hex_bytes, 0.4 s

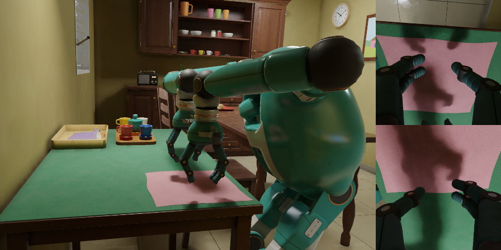R 3 263 935, -1 100 0, -97 -1 -24, 44, tips 0 -31 146, 12 30 146, -12 30 147. L 49 265 757, 0 100 0, -97 -1 -24, 43, tips 0 31 146, 12 -30 147, -12 -30 147. Base. Camera 1105, 1 17 98, 100 -4 0

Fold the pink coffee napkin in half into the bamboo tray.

80480C936800800800A7B80080080080080080080080080080F7E992F80981E7FFA88800800800800800800800800800800800800
